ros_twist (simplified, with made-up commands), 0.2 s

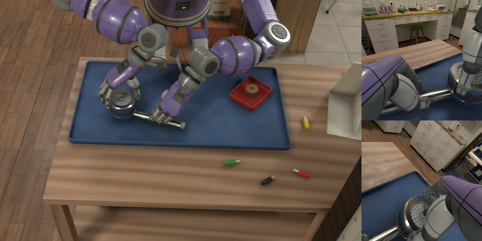R 552 -231 67, 0 1 -100, 25 -97 -1, 71, tips 16 7 125, 22 92 126, 4 92 125, -12 88 122. L 589 -143 35, -19 -52 -83, -94 35 -1, 2, tips 17 -35 124, 17 -59 125, 6 -44 69, -10 -41 62. Base. Camera 1457 -175 998, -66 9 -75, 10 99 3

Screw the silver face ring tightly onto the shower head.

right_twist: {linear: {x: 0.002, y: 0.002, z: 0.004}, angular: {x: 0.00, y: -0.02, z: -1.93}}
right_gripper: {position: 0.056}
right_thumb: {thumb_x: 0.000, thumb_y: 0.000, thumb_z: 0.000}
right_index: {index_x: 0.000, index_y: 0.000, index_z: 0.000}
right_middle: {middle_x: 0.000, middle_y: 0.000, middle_z: 0.000}
right_ring: {ring_x: 0.000, ring_y: 0.000, ring_z: 0.000}
left_twist: {linear: {x: 0.000, y: 0.000, z: 0.000}, angular: {x: 0.00, y: 0.00, z: 0.00}}
left_gripper: {position: 0.000}
left_thumb: {thumb_x: 0.000, thumb_y: 0.000, thumb_z: 0.000}
left_index: {index_x: 0.000, index_y: 0.000, index_z: 0.000}
left_middle: {middle_x: 0.000, middle_y: 0.000, middle_z: 0.000}
left_ring: {ring_x: 0.000, ring_y: 0.000, ring_z: 0.000}
cmd_vel: {linear: {x: 0.000, y: 0.000}, angular: {z: 0.00}}
